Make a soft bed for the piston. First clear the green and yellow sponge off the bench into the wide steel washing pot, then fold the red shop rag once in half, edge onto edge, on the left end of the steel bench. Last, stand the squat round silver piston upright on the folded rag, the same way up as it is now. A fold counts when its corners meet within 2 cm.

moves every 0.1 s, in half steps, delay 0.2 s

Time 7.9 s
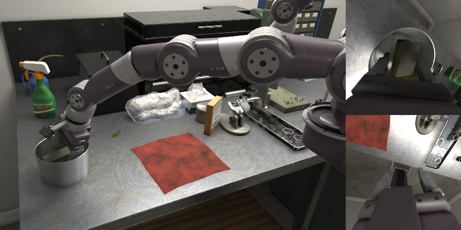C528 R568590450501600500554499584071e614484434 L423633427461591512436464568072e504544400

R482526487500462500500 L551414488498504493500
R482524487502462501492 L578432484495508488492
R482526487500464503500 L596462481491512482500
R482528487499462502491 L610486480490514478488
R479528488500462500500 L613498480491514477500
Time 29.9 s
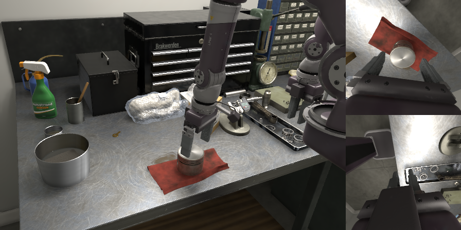C528 R599613456500600500448500586028e618489445 L521623431493600506439500421094e538498416

L545468462
L533478473
L517488486
L507496495
hold
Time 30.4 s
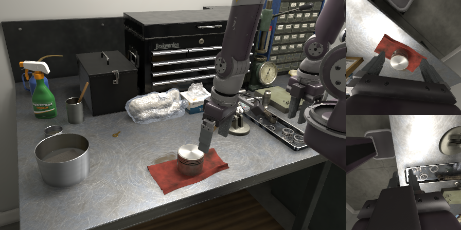C528 R599613456500600500448500586028e618489445 L530615423493600506439500421094e547490408

hold
hold
hold
hold
hold
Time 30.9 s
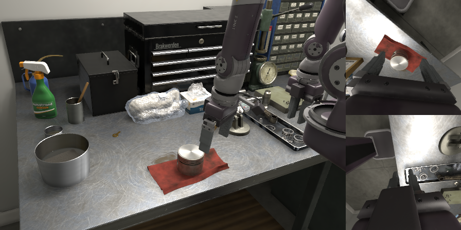C528 R599613456500600500448500586028e618489445 L530615423493600505439500421094e546490408

hold
hold
hold
hold
hold
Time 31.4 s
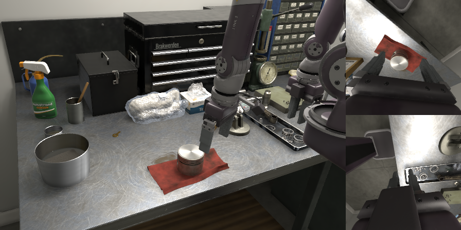C528 R599613456500600500448500586028e618489445 L530615423493600505439500421094e546490408

done
